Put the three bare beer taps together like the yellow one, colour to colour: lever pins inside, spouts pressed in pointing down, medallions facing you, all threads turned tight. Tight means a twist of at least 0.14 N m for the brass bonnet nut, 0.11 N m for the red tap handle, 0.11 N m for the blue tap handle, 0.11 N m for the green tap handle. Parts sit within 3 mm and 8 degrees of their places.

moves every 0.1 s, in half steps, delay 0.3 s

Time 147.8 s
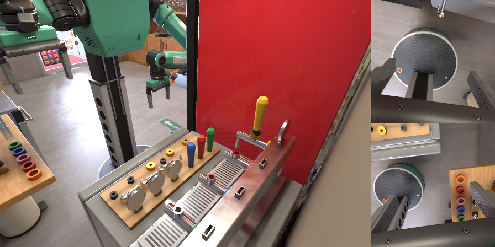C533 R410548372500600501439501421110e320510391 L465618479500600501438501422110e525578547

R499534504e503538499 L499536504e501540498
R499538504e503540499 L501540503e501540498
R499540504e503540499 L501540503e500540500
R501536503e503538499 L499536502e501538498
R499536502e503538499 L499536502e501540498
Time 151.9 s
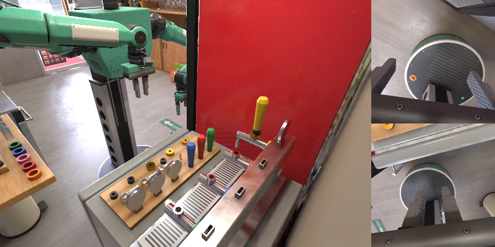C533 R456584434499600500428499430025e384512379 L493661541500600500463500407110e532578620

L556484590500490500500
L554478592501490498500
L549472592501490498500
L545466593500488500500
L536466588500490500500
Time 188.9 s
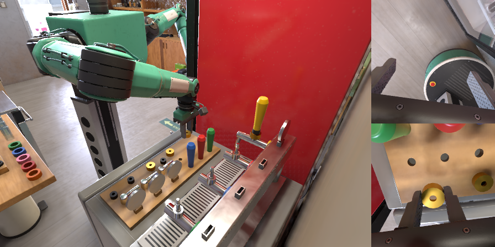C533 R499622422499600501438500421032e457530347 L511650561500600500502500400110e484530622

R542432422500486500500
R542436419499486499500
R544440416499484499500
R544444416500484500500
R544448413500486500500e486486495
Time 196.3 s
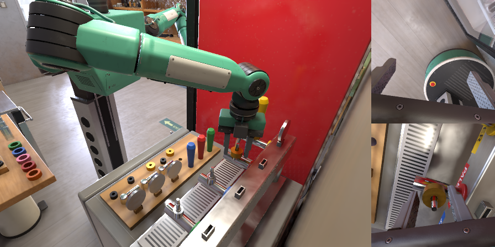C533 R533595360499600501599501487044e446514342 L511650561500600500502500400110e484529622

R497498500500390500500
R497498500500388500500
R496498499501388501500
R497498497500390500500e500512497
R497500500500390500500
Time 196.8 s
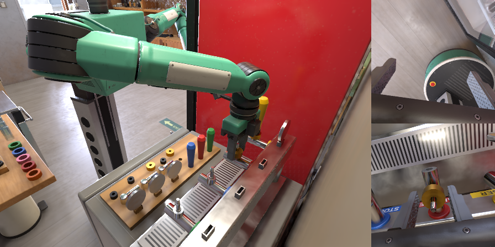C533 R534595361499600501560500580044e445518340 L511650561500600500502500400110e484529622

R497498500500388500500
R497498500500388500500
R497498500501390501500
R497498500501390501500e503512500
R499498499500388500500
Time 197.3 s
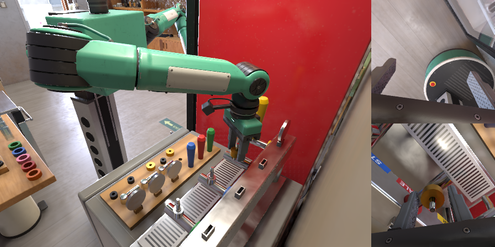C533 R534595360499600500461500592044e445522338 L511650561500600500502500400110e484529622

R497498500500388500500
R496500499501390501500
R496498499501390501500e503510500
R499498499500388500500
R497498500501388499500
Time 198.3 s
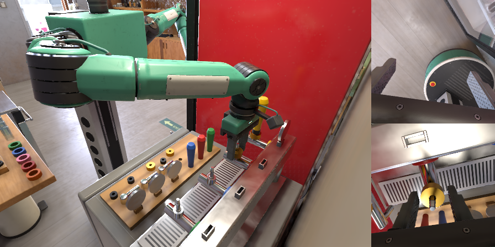C533 R534595360500600501434500425044e444528337 L511650561500600500502500400110e484529622

R497498500500500500460
R497498500500500500460
R497498500500500500490
R497498500500508500490
R499498499500548500490e502490504
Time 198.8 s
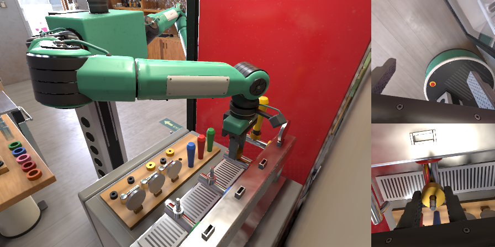C533 R534595360500600501437500422033e444529337 L511650561500600500502500400110e484529622

R497498497500588500500
R497498497500608500500
R497498497500610500500
R496498499499612499500e502488504
R494498497499612499500
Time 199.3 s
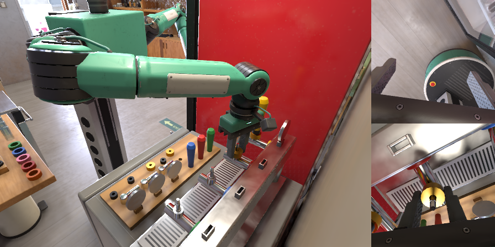C533 R534595361499600501410500456033e444527337 L511650562500600500502500400110e484529622

R494498497500612500500
R494498497500612500500e507488507
R494498497499612499500
R493498499499612499500
R491498498500610500500
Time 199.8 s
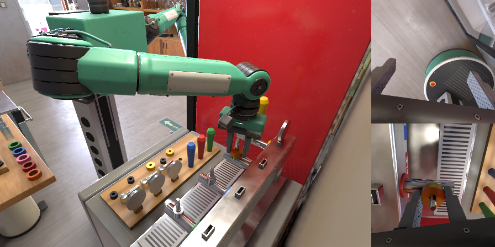C533 R534595361499600501417499556033e444525338 L511650561500600500502500400110e484529622

R491498498499610501500e505486507
R492498500499612501500e507484510
R492498500499612501500
R492498500499612501500
R492498500499612501500
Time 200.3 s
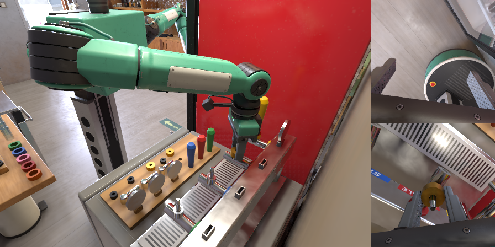C533 R534595360500600501506499600033e445521339 L511650561500600500502500400110e484529622

R492498500499610501500e506480511
R493498502499610501500
R493498502499612501500
R493496502500612500500
R493496502500612500500
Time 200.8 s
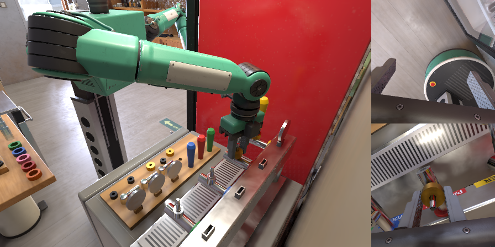C533 R534595360500600501590500544033e445517340 L511650561500600500502500400110e484529622

R494496503500604500500
R494496503500564500500
R496496502500522500500
hold
R496496502500500500500
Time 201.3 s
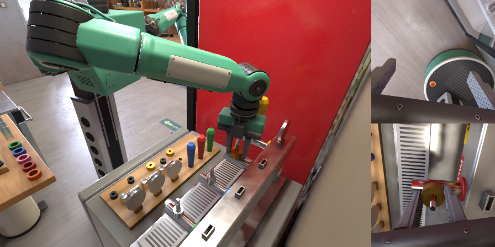C533 R534595360499600501587501450033e446513342 L511650561500600500502500400110e484529622

hold
R496496502500498500511
hold
hold
R497498500500500500500
R499500499500492500500
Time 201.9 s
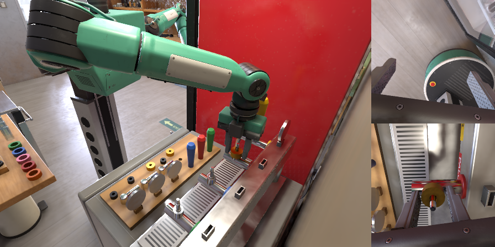C533 R534595360499600501584501446044e446513342 L511650561500600500502500400110e484529622

R497500497500454500500e504506501
R496500499500412500500
R496498499500392500500
R497498500501390501500
R497500500501390501500
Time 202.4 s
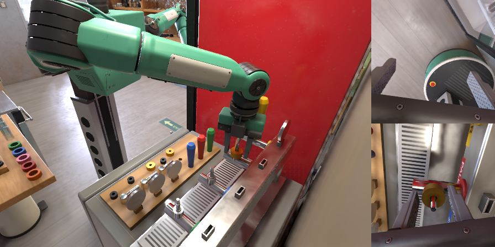C533 R534595360499600501595501468044e446513342 L511650561500600500502500400110e484530622

R499500499500388500500
R496498499500388500500e498512496
R496498499500390500500
R497498500501390499500
R497500500500388500500
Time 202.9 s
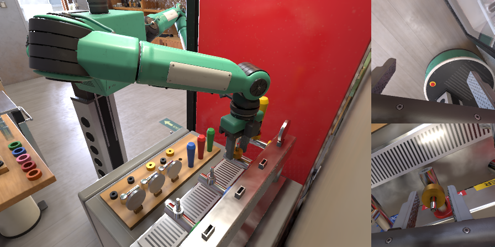C533 R534595360499600500575501566044e445518340 L511650561500600500502500400110e484530622

R497498500500388500500
R497498500501388501500e503510500
R497500500501390501500
R497498500500390500500
R497498497500388500500
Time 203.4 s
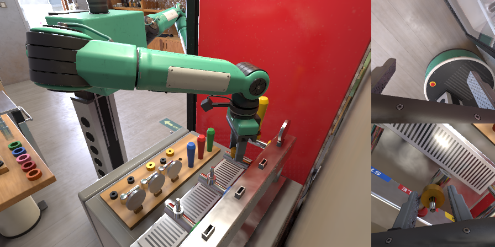C533 R534595360499600500481500598044e445522339 L511650561500600500502500400110e484529622

R497498497500388500500
R497500500501390501500
R497500500501390501500e500508500
R497498500500388500500
R497496500500388500500
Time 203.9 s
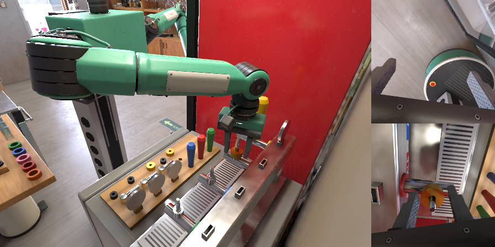C533 R534595360500600500406500533044e444525338 L511650561500600500502500400110e484529622

R497498500501388501500
R499500499501396501500
R496500499500436500500
R496498499500478500500
hold
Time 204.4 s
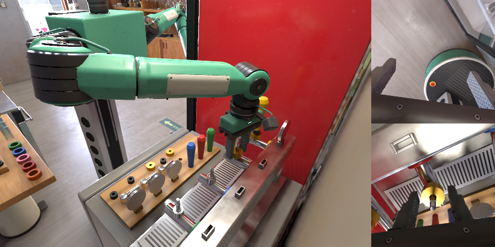C533 R534595361499600501424500435044e444528337 L511650561500600500502500400110e484529622

R497498500500500500460
R497498500501500499460
R497498500501500499460
R499498499500500500490
R499498499500508500490
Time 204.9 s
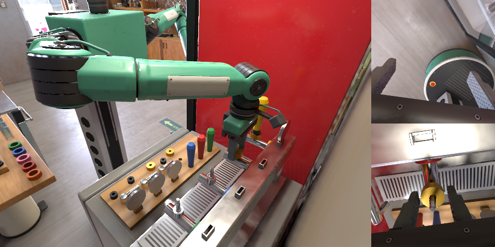C533 R534595360499600501437500422034e444529337 L511650561500600500502500400110e484529622

R499498499499546499490e504494504
R497498497499588499500
R497498497499608499500e504490504
R497498497499612499500
R497498497499612499500
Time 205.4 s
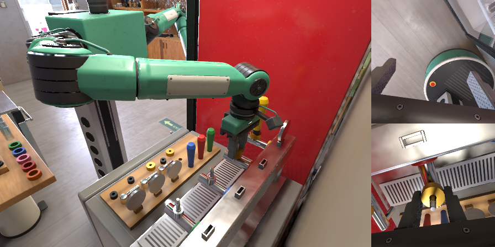C533 R534595361499600501421500439033e444528337 L511650561500600500502500400110e484530622

R494498497500610500500e502488504
R494498497499612499500
R494498497499612499500
R494498497499612499500
R493498499499612499500e503486506
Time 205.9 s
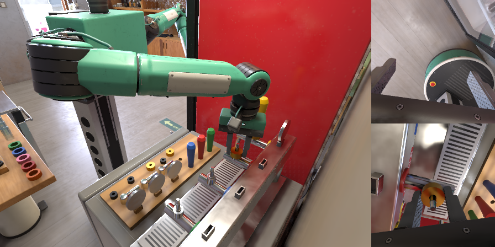C533 R534595361499600501407499537033e444526338 L511650561500600500502500400110e484529622

R493498499499612499500
R491498498500610500500
R492498500499610501500e506486508
R492498500499612501500
R492498500499612501500
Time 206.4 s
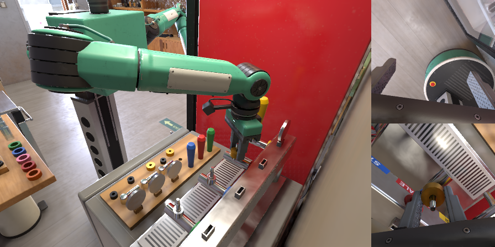C533 R534595360500600501486499599033e445522338 L511650561500600500502500400110e484529622

R492498500499612501500
R492498500500610500500e507484510
R493498502500610500500
R493498502499612501500
R493498502500612500500
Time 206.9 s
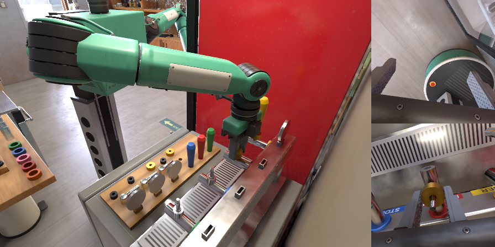C533 R534595360500600501579500562033e445519340 L511650561500600500502500400110e484529622

R493498502500610500500
R494498503500604500500e510484512
R494498503500566500500
hold
R496496502
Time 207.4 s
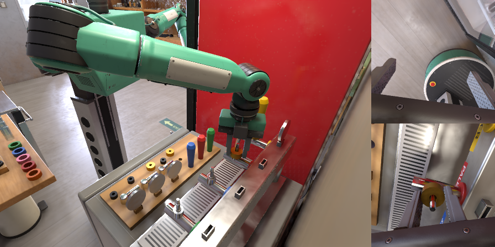C533 R534595360499600501593501464033e446515341 L511650561500600500502500400110e484529622

hold
R496496502500500500511
hold
hold
hold
R499500499500490500500
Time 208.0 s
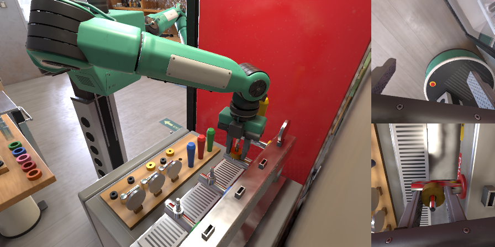C533 R534595360499600501584501446037e446513342 L511650561500600500502500400110e484529622

R499500499500452500500
R496500499500412500500
R496500499500394500500
R497500500501390501500
R497498500501388501500e503516497
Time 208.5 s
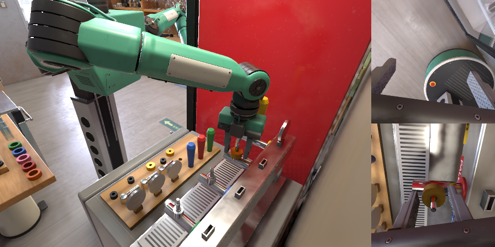C533 R534595361499600501591501460044e446513342 L511650561500600500502500400110e484529622

R497498500500388500500
R496498499500388500500
R496500499500390500500
R499498499501390499500
R497498500501388501500e501512499
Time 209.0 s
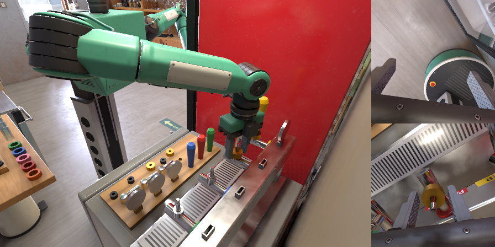C533 R534595361499600500582501557044e446518340 L511650561500600500502500400110e484529622

R496498499500388500500
R497498500500388500500
R497500500500388500500
R499500499501390501500
R496498499501390501500e503510500
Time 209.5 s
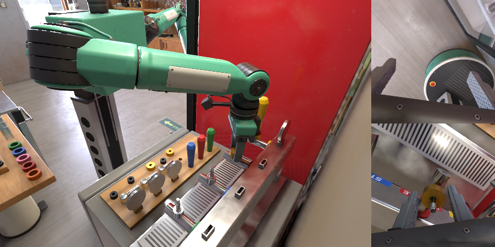C533 R534595360499600500492500600044e445522339 L511650561500600500502500400110e484529622

R497498500500388500500
R497498500500388500500
R497500500501388501500
R497500497501388501500
R497498497500390500500e504506501
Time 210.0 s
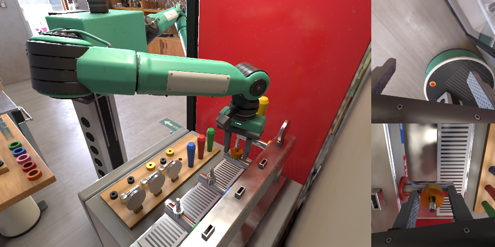C533 R534595360499600500410499543044e444525338 L511650561500600500502500400110e484529622

R497498500501390499500
R497498503500396500500
R497500500500434500500
hold
hold
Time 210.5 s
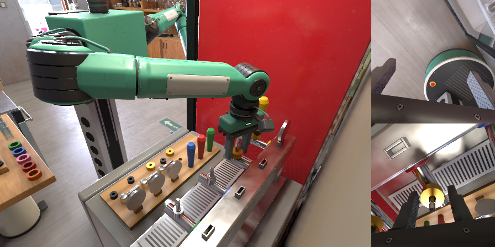C533 R534595360500600501417500444044e444528337 L511650561500600500502500400110e484529622

R496498499500500500460
R496496499500500500460
R497498500500500500460
R497498500500500500490
R497498500500508500490
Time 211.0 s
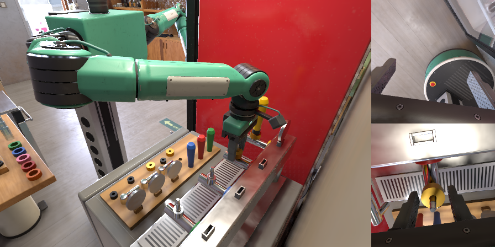C533 R534595360500600501437500422043e444529337 L511650561500600500502500400110e484529622

R497498500500544500490
R496498499500584500500e504492504
R497498497500602500500
R497498497500606500500
R496498499499606499500
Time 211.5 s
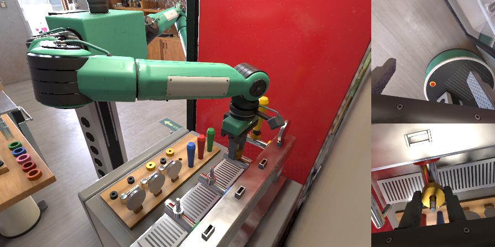C533 R534595361500600501427500431033e444529337 L511650561500600500502500400110e484529622

R494498497499606499500e506486505
R494498497500606500500
R494498497500608500500
R494498497500606500500
R493496499500606500500
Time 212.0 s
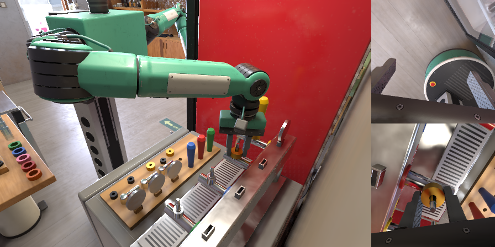C533 R534595361500600501402500522033e444526337 L511650561500600500502500400110e484529622

R493496499499606499500e503486506
R493496499500606500500
R493496499500606500500
R493496499499606501500e506486508
R493496499499606501500
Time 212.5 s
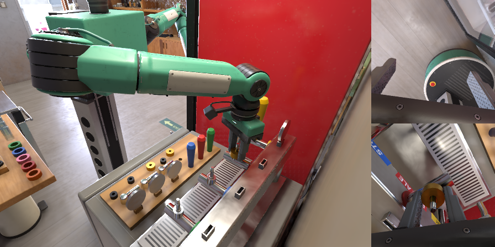C533 R534595360500600501466499594032e445523338 L511650561500600500502500400110e484529622

R493496499500606500500
R492496500500606500500
R493496502499606501500e509484511
R493496502499606501500
R493496502500606500500
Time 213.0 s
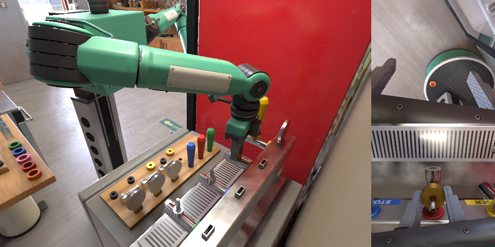C533 R534595360500600501560499580032e445520339 L511650561500600500502500400110e484529622

R494496500500606500500e510482512
R494496500500602500500
R494496500500580500500
R494496500500556500500
R494496497500536500500
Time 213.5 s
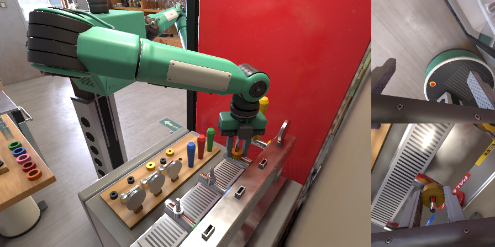C533 R534596360500600501600501494032e446515341 L511650561500600500502500400110e484529622

R493496499500520500500
R494496500
hold
hold
R494496500501502501511
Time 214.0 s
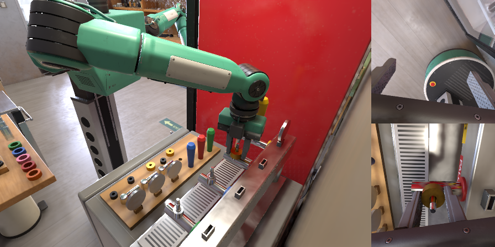C533 R534596360500600501586501450033e446513342 L511650561500600500502500400110e484529622

hold
R496498499
hold
R499490499500498500500
R499470499500492500500
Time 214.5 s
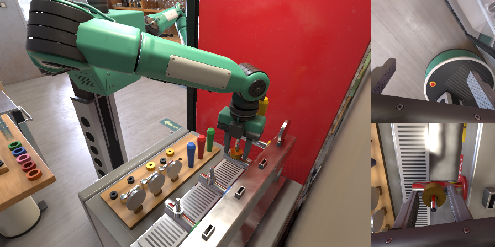C533 R533595361499600501585501448044e446513342 L511650561500600500502500400110e484529622

R493448502500468500500
R488434508500434500500
R474440520500408500500
R456460536500398500500
R444484546500396500500
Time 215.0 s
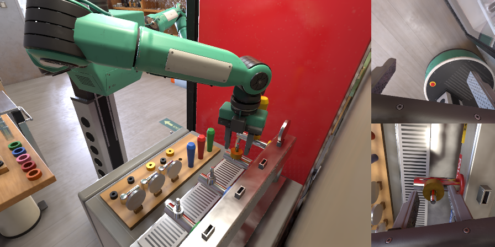C533 R533590361499600501591501458044e445511342 L511650561500600500502500400110e484529622

R440502551500394500500e474504481
R443516551501396501500e479508484
R443524551501396501500e482514484
R444530549501396501500e485522484
R444534546501396501500e487522485
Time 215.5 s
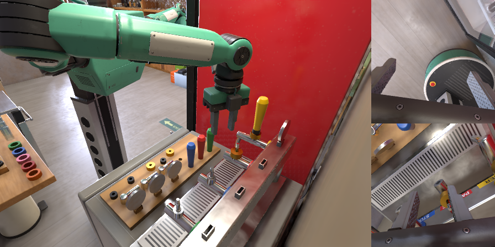C533 R522581370499600500588501548044e437509338 L511650561500600500502500400110e484529622

R444536546501396501500e488522486
R445536548501396499500e495526490
R447540546501396499500e500530492
R450544543501396501500e501526493
R449546540501396501500e504526496
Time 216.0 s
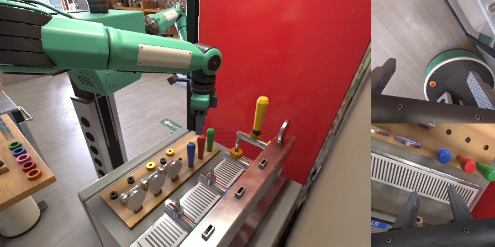C533 R508590384499600500509500600044e432513334 L511650561500600500502500400110e484530622

R451546542501396501500e507530495
R451548542500396500500e510528498
R452552540500394500500e514526502
R455554537501396501500e516528504
R458556534501396501500e517532502
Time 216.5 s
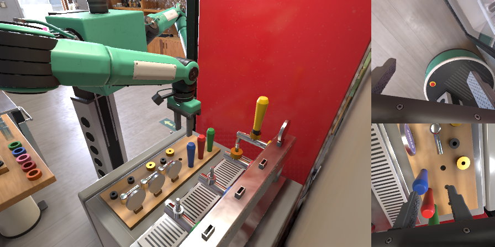C533 R495602396499600500422499563044e433521332 L511650561500600500502500400110e484529622

R463564528503396500500e520534508
R471568522501396499500
R478566515500408500500
R488558508500432500500
R494540500500460500500
